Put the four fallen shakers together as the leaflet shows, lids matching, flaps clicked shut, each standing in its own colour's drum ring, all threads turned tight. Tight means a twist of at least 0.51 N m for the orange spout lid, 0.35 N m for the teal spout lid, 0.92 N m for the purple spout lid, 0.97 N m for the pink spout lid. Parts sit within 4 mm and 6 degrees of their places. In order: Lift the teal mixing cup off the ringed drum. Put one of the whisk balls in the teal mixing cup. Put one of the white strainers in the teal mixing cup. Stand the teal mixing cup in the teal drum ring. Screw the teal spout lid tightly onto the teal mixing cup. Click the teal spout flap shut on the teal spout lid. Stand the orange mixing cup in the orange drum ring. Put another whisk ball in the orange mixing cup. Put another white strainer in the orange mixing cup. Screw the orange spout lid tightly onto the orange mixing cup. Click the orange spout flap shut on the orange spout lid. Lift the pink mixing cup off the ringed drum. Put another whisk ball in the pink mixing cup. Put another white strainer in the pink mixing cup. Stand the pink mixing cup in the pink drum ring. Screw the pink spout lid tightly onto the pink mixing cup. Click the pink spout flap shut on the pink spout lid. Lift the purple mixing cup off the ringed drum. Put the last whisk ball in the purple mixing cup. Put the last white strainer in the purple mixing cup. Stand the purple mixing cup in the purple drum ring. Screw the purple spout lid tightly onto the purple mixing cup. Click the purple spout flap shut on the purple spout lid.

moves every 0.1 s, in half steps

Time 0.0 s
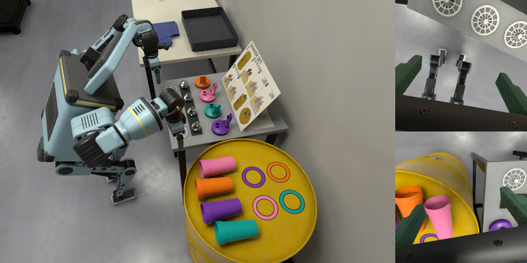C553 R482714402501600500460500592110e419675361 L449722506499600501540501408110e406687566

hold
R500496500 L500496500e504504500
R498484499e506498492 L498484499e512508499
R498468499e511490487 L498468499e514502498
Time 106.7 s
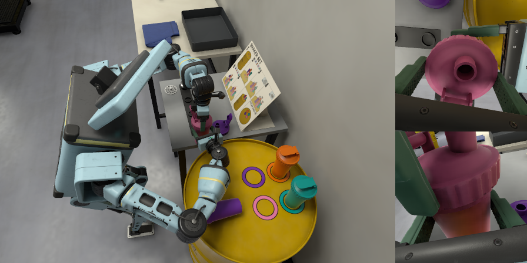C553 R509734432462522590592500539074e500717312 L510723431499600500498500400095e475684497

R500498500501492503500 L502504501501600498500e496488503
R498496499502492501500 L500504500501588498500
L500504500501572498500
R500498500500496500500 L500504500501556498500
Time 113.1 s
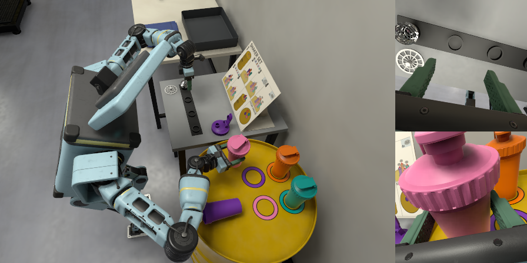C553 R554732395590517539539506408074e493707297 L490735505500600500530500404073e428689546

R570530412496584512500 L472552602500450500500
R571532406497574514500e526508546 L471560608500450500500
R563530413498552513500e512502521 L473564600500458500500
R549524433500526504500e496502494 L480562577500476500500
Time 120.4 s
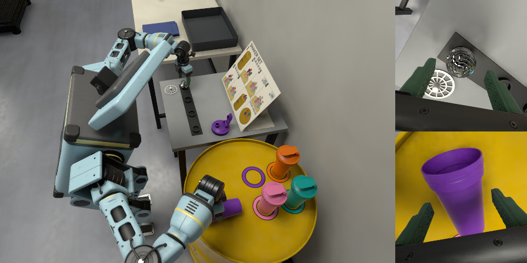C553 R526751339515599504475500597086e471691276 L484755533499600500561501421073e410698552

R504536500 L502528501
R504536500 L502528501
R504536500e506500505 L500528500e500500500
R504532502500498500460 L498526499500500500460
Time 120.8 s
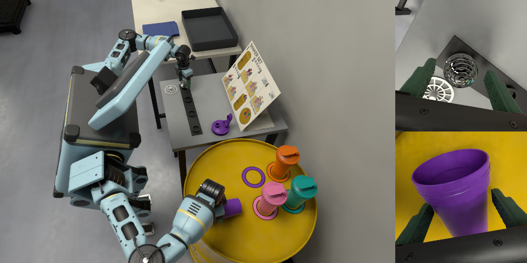C553 R527759339514599504475500597086e472692277 L484762533499600500561501421073e410699552

R504516502500498500460 L500514500499500497460
R500506500500500500460 L500504500500500500460
R500500500500500500490 L500498500500500500460
R500500500500500500490 L500500500500500500490
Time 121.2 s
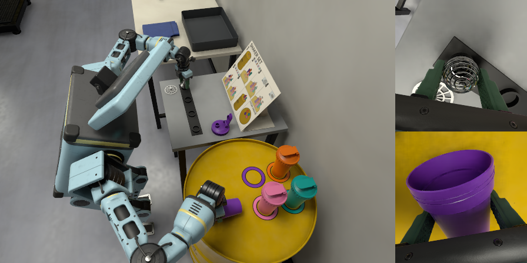C553 R527761340514599504474500597074e473692278 L484763533500600500561500421048e410700552

R500500500500500500490 L500500500500500500490
R500492500 L502490496500500500490
R496468498 L502460487
R493444510502502501500 L502432470502504496500
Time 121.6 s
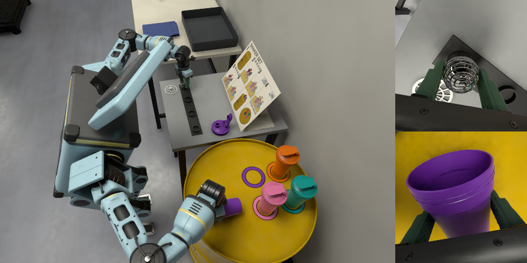C553 R527758340514599504474500597074e472691277 L484760532500600500561500421048e410699552

R488432543503506504500 L505420436508514488500
R489432577504512511500 L510422407513524482500
R489444604508520520500e564450565 L515428393514530476500e530470493
R490458620512528526500e570454579 L516434390513532473500
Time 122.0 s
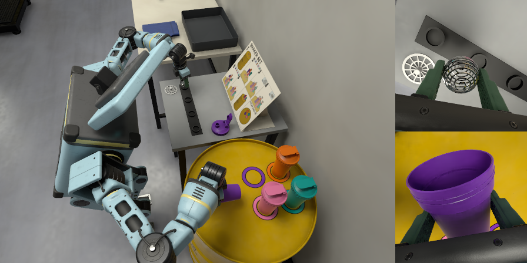C553 R524744354507600507483495598074e481684285 L486743514514599507548500412048e414694551

R489464626515532528500e566464584 L514438385511534472500
R489466626515532528500e558474582 L514440380510534471500
R491468627518532527500e550480580 L515440378508534470500
R493470628521532526500e543492575 L515440378509534469500
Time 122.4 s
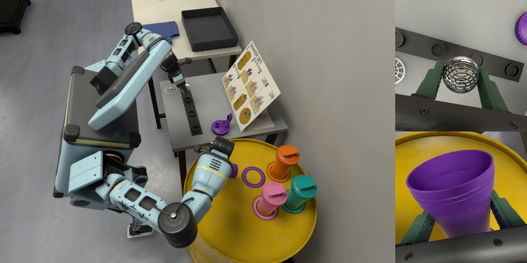C553 R522737382489598518510483598074e494677303 L489730489537592509524500403048e426686546

R495472629522532524500e536494571 L516444376504534469500
R495474632523532522500 L517444375502534468500
R495474632523534522500 L520444374500534469500
R496474625523532520500 L522448373498534468500
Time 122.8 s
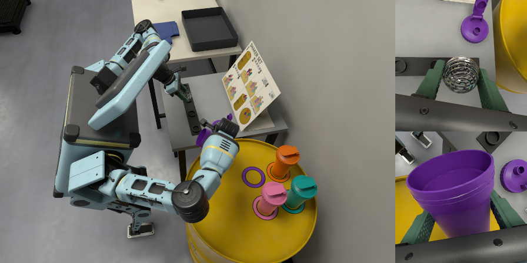C553 R521731410479591537537472589074e502677320 L493717462559581499499500400048e442677536

R499478606521528517500e517504555 L528452371496534467500e569470436
R501484580516520512500 L533464378495534469500e561480439
R502492541509510504500 L542488405495530473500
R502498510 L543506439494522479500
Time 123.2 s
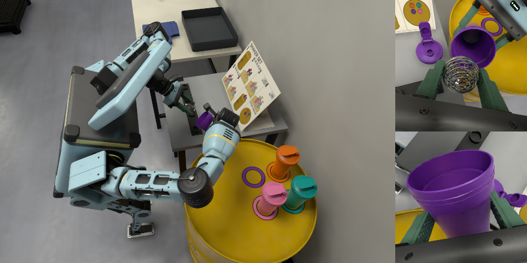C553 R521727428477584550552467579074e505678329 L500710436573565481475500403048e456674523

L527508473
hold
hold
L500502500500500500500
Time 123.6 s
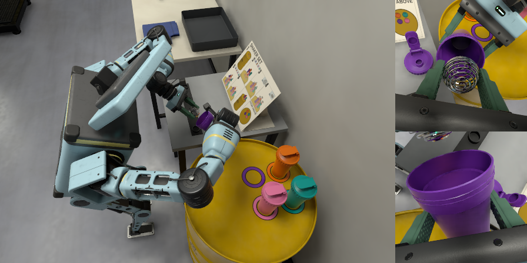C553 R521727428477584550552467579074e504678329 L503711433575562477471500404048e458676522

L502502501
L507504499
L520516496
L531526491
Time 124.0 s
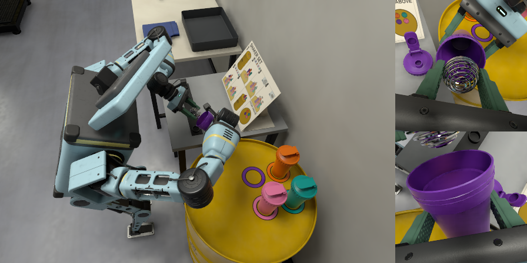C553 R521727428477584550552467579074e504678329 L504712432575562477470500404048e459678521

L538530490
L536528491
L529524492
L523518494500500500510
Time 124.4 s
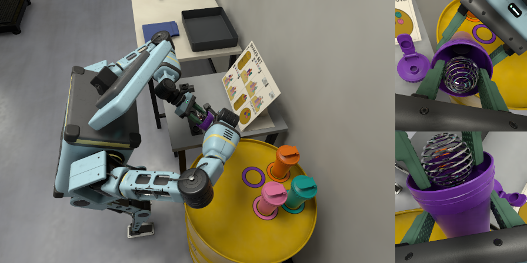C553 R521727428477584550552467579074e504678329 L512718430575562477471500404048e462682519

L513510497500500500507
hold
L498500499
L493494501
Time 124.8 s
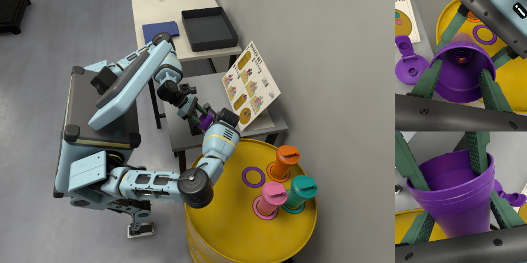C553 R521727428477584550552467579074e504678329 L514720430575562477471500404055e463683518

L471478508
L453454515500500500487
L443422521500496504500
R497500501504504502500 L441408533502490510500e455430518
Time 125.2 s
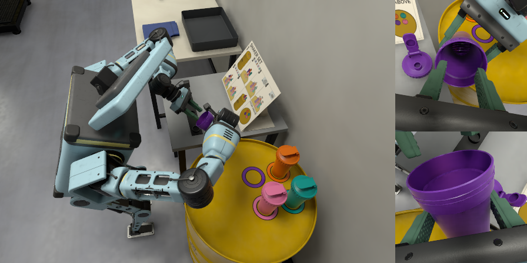C553 R521727428477584550552467579074e504678329 L506710433575562477471499404042e459677521

R495504502509510509500 L444434568505482518500e439442534
R489508504515518519500 L449472604507476526500
R482510509522528528500 L452506626506474529500
R479512512528536534500 L451526632503472530500
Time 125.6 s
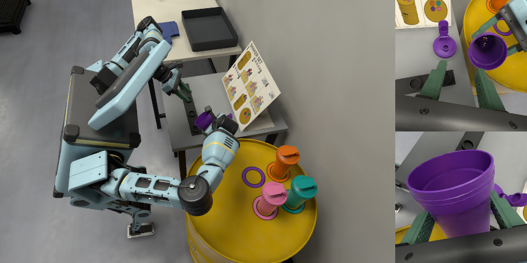C553 R518729429475574562566466567074e504683323 L494702452566575491487500401042e444671532

R478512509532538538500 L451536632502472532500e413534564
R479512507534538539500 L452542630500472531500e406540559
R480512508534540539500 L453544628498472530500e405548553
R482512509532540538500 L452548630498472530500e405552544
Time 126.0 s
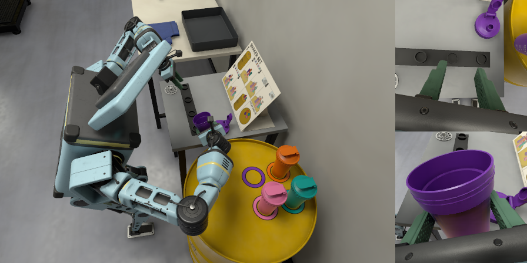C553 R514732431479549585590476536074e502695312 L484710480549587503507499400042e424680546

R483512507532538538500 L453552628498472532500e407550535
R484512505530534535500 L453558624496470531500e410548525
R489508504524528528500 L453566617494470530500
R493506501517520520500 L456576612492472530500
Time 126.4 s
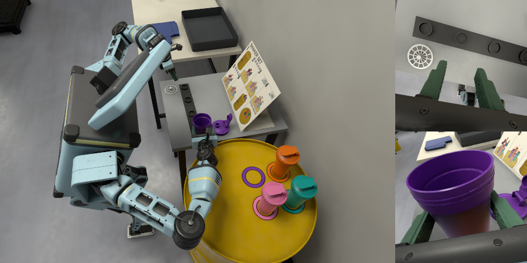C553 R511734432491527596599494511074e498707305 L475721503530595507526499403042e404690552

R497502501509510509500 L459588602490472529500
L463600589489472526500
L470612570490476524500
L480616550490480520500
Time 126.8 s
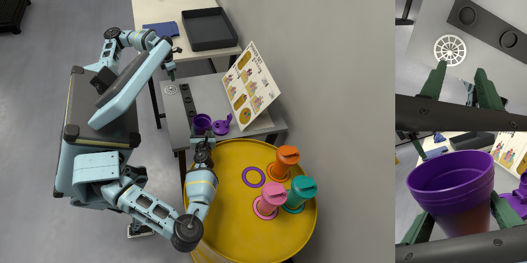C553 R510734432496521598600499504074e497710304 L466744525506600502547499412042e392698552

L489606528495488511500
L494584513500494504500
L496544503
L500512500500500500500
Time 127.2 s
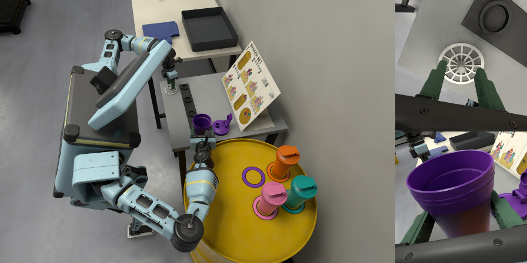C553 R510734432496521598600499504074e497710304 L464761529500600500552500415042e391701552

hold
hold
L498510495
L495522493
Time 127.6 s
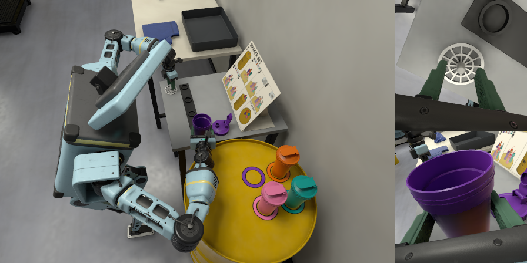C553 R510734432496521598600499504074e497710304 L464762529500600500552500415042e391701552

L495528496
L497528496500500500460
L501518498500500500460
R500500500 L500506500500500500468
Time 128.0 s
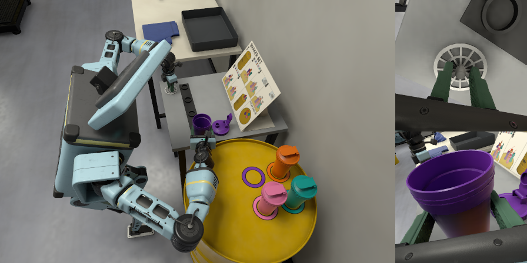C553 R510734432496521598600499504074e497710304 L463768528500600500552500414018e391702552

hold
hold
hold
L501494498
L504466493
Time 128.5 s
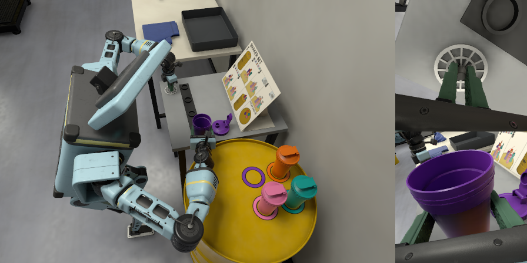C553 R510734432496521598600499504074e497710304 L463767528500600500552500414012e391702552

L510436480
L523420453501500498500
L536418426501500498500e565476503
L546424411502500496500e587466500
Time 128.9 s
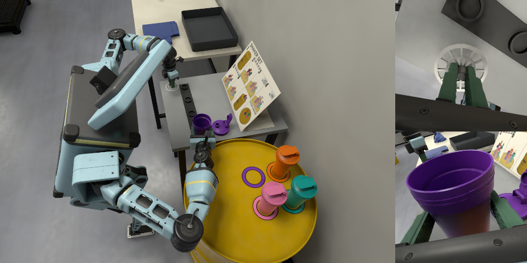C553 R510734432496521598600499504074e497710304 L468752518501600501552500415012e399699552

L549430404503500495500
L549436401503500495500
L550438398503500495500
L550444398503500495500e611456461
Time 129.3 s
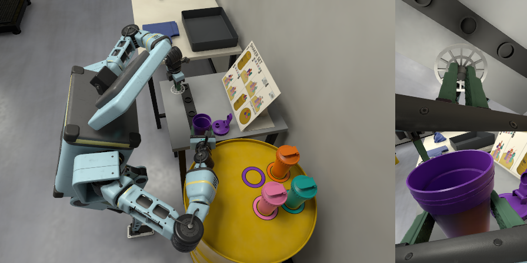C553 R510734432496521598600499504074e497710304 L478737497505600503552500415012e421691549

L553444397503500495500e607448450
L553446397503500495500e603448439
L551448396504500493500
L551448396504500493500
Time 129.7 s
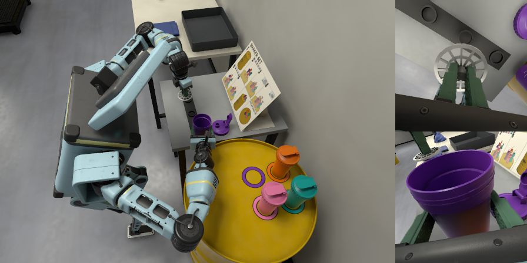C553 R510734432496521598600499504074e498710304 L490725475509599506552501415012e444680535

L553450397503500495500
L554452395503500495500e575454407
L553454392504500493500e566452398
L554458391504502493500
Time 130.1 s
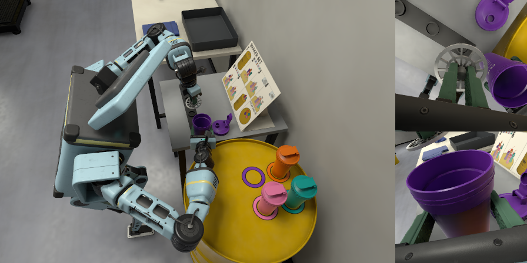C553 R511734432496521598600499504074e497710304 L500716455513599509552501415012e461670515

L554468395504502493500
L545490413501500494500
L534510434501500494500
L519512467
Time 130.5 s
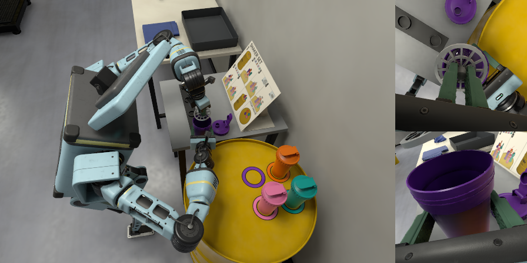C553 R511734432496521598600499504074e497710304 L511712432517598511552501415012e470667495

L507504490
hold
hold
hold
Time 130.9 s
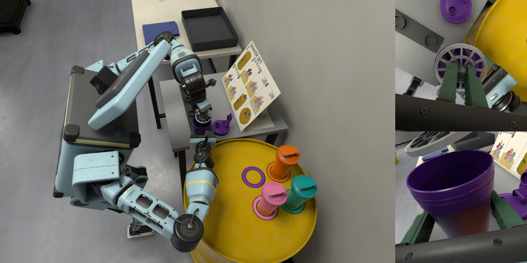C553 R510734432496521598600499504074e497710304 L512712431518598511552500415012e470667494

hold
L494518499
L490534497501500498500
L490534497
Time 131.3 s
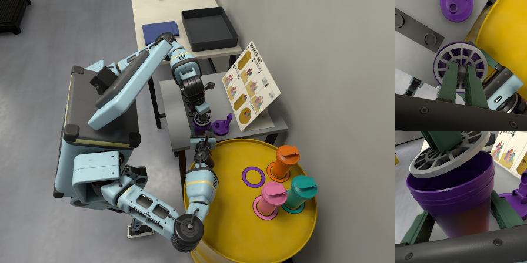C553 R510734432496521598600499504074e497710304 L511717431519598511552500415012e471669495

L493524496
L495520497496500503500
L498520499494500508500
L502520501490500515500e504516506
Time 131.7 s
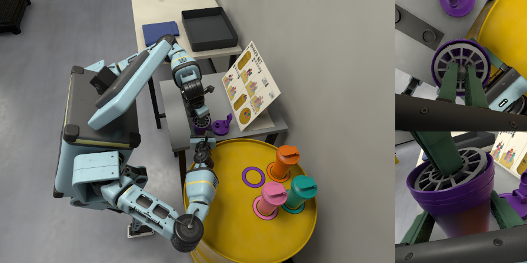C553 R510734432496521598600499504074e497710304 L510721430515599508552500415012e472672496

R500500500499500502500 L502518501488500521500
L502514501488500519500
L502510501490500515518
L500506500494500508500
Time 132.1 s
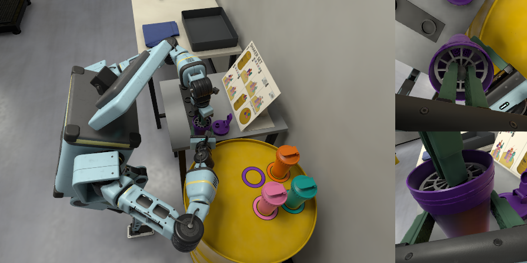C553 R510734432496522598600500504074e498710304 L510724431502600501552500415019e473676497

R500500500 L500502500
L500498500500500500500
L500494500
L500470500
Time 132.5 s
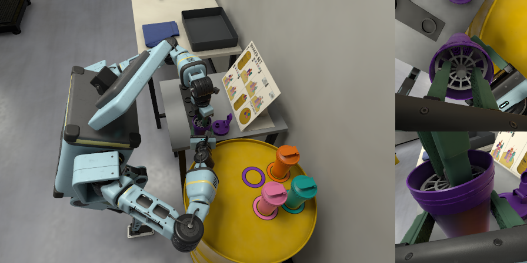C553 R510734432496522598600500504074e498710304 L510723431501600500552500415030e473676497

L503444504500494500540
L521436521500464500540
L541448543500430500540
L553478555499408502540
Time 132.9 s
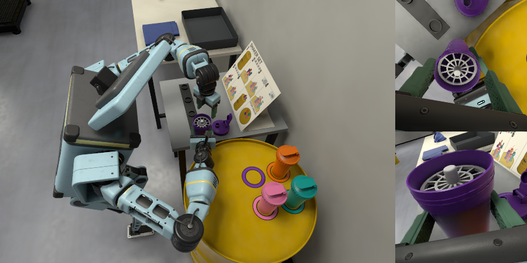C553 R510734432496522598600500504074e498710304 L515712435501600501573499431073e471671497

L555508556499398502537e495494506
L554526553500394500500e496500507
L552532552498394499500e501506507
L549538551498394499500
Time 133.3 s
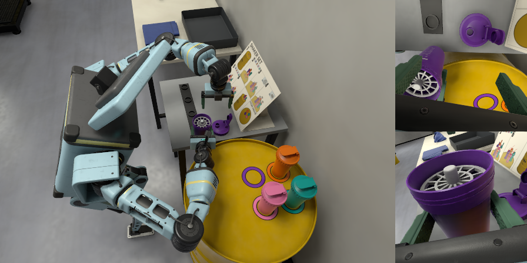C553 R510734432496522598600500504074e498710304 L528717448500600500599500513110e471671498

L548542548500394500500
L543550544500394500500
L534558535498394499500
L519570520498396499500
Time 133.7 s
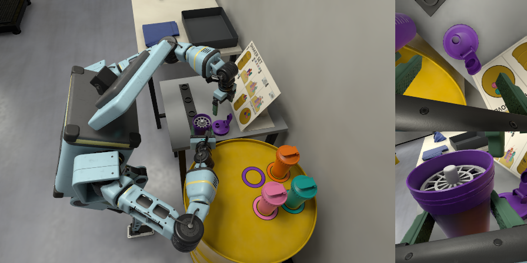C553 R510734432496522598600500504074e498710304 L536729457499600500560501580110e472676499

L506576505501396498500
L497582496500394500500e505522504
L495584493498400499500e505520503
L495586496498430499500
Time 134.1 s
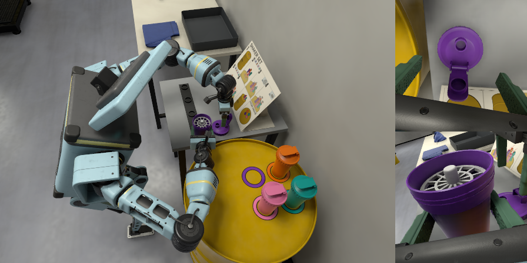C553 R510734432496522598600500504074e498710304 L535747456500600500490500599110e473681500

L497578496500466500500
L498550499500488500500
hold
L500500500
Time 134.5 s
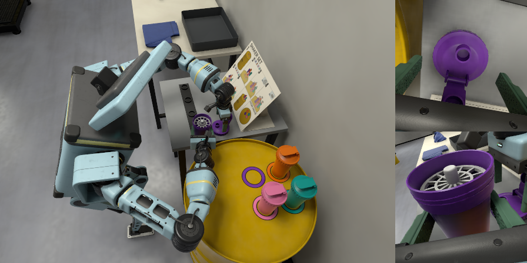C553 R510734432496522598600500504074e498710304 L535756456500600500480500598110e474686500

hold
L500502500500500500500
L502516501
L500530500
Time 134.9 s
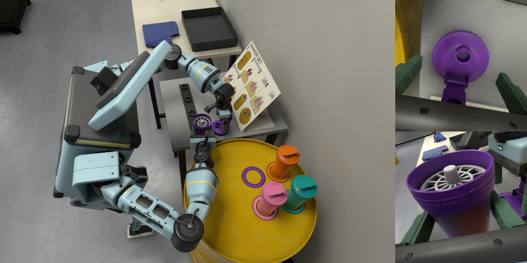C553 R510734432496522598600500504074e498710304 L535758456500600500480500598110e474686500

L500538500
L501538498
L500538500
L502534501500500500460
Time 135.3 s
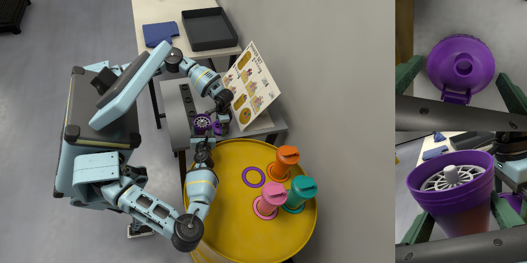C553 R510734432496522598600500504074e498710304 L535766456500600500481500598110e475691499

L502522501500500500460
L500508500500500500460
L500502500501500498490
L500496500500500500490
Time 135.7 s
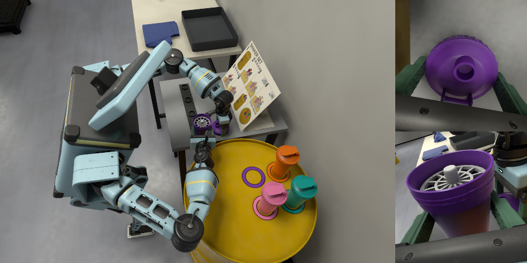C553 R510734432496522598600500504074e498710304 L535768456500600500481500598095e476692499

L498466499500498500490
L499428497498494499500
L497396496496474498500
L493378492494452499500
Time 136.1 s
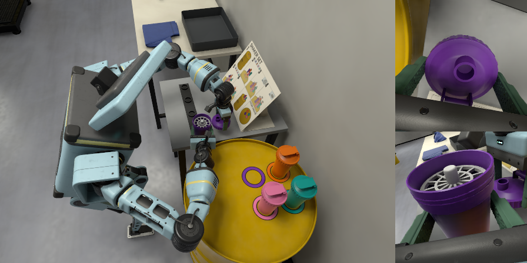C553 R510734432496522598600500504074e498710304 L535751455501600498467502594095e474685500

L487372485494438499500e477422502
L482374478493432496500e476422499
L475378470493430496500e472426497
L466384461493428496500
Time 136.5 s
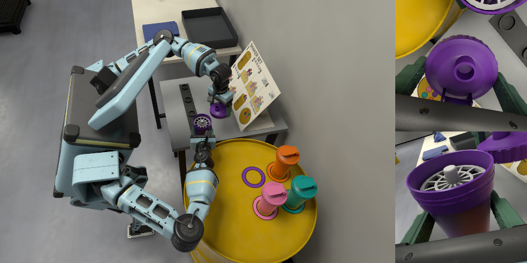C553 R510734432496522598600500504074e498710304 L531724450506600495425508566095e469669501

L451400445494428495500
L439418430495428493500
L426446419496428494500
L424478418496430494500
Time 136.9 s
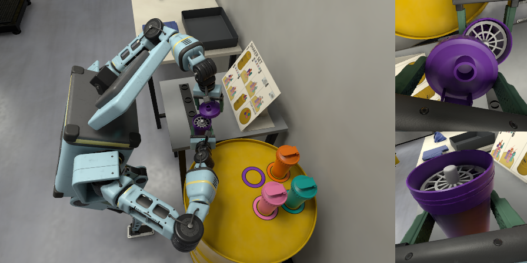C553 R510734432496522598600500504074e498710304 L519709437513599497404513524095e462653496

L445522440496438494500
L471552468497450496500
L489542490498472499500e500492482
L498516499e497494492
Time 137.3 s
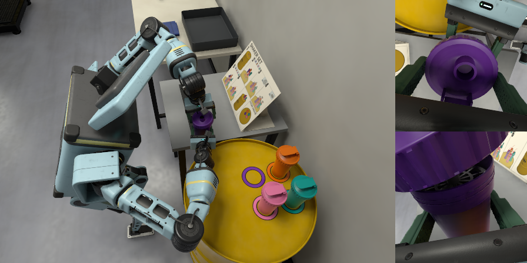C553 R511734432496522598600500504074e498710304 L511716428517599501402517489095e460648490

L500500500e498498499
L498500499500500500500e502502501
hold
hold
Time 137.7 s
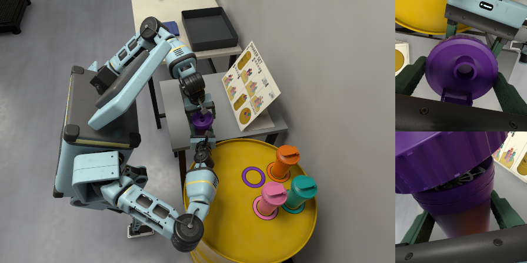C553 R510734432496522598600500504074e498710304 L511716428517599501402517488095e459648490

L495504511
L487508518
L490510515
L499510506
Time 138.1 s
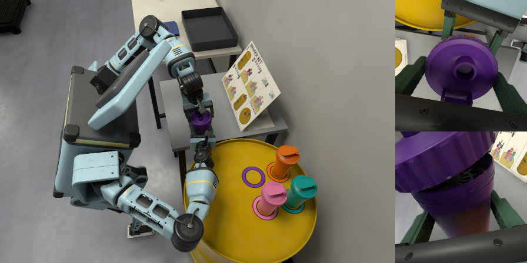C553 R510734432496522598600500504074e498710304 L509718431517598501402517488095e458648493

L508508502
L512504499
L509504500500500504500
L504506500499500511500
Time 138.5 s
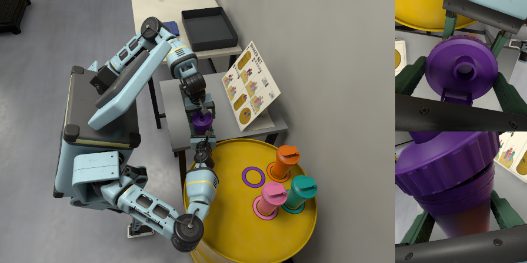C553 R511734432496522598600500504074e498710304 L510719431514599501402514488095e460649492

L502510501499500515500
L500510500499500515500
L500510500499500515500
L500512500500500513500
